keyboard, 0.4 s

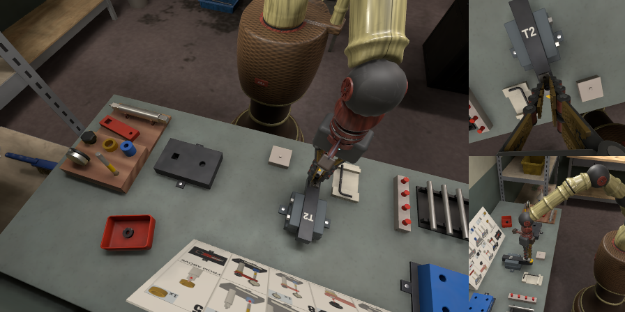R 205 532 270, 1 100 0, -83 1 56, 10. Base. Camera 630, -1 86 52, 100 1 0

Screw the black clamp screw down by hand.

> e45 x2
